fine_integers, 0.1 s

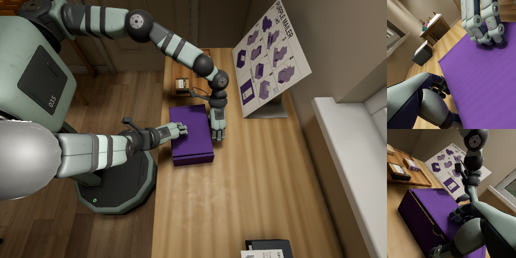R 454 -51 866, 10 29 -95, 89 39 22, 63, tips 12 1 105, 17 78 105, 3 76 106, -11 78 102. L 598 -24 826, -11 -2 -99, -18 98 0, 54, tips 13 -6 105, 18 -73 106, 3 -73 106, -11 -73 102. Base. Camera 526 -364 1476, 0 48 -88, 100 -1 0
45357,-5064,86648,-16317,-25607,-4682,6340,1237,87,10458,1749,7768,10523,318,7604,10568,-1057,7770,10244,59814,-2381,82556,2809,-30162,112,5427,1260,-591,10456,1781,-7289,10559,333,-7267,10554,-1084,-7306,10198,0,0,0

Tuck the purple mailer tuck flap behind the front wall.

45209,-5064,86000,-16283,-25620,-5204,6307,1242,64,10458,1742,7712,10518,318,7505,10568,-1054,7784,10244,59836,-2415,82532,2807,-30160,114,5421,1244,-613,10458,1786,-7285,10560,335,-7219,10562,-1081,-7262,10202,11,3,1
